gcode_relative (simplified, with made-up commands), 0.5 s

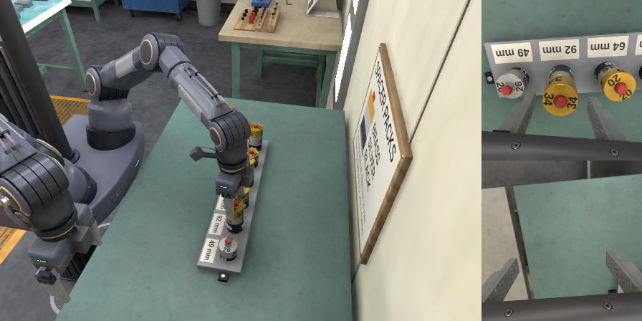R 311 -432 1062, 0 0 -100, 0 100 0, 110. L 548 -141 972, 5 -1 -100, 15 99 0, 65. Base. Camera 670 -739 1666, -13 73 -67, 98 19 1

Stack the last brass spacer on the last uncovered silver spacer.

T2 G91 G1 X-20.4 Y84.1 Z28.9 A-0.1 B-1.0 C1.4 S64.5
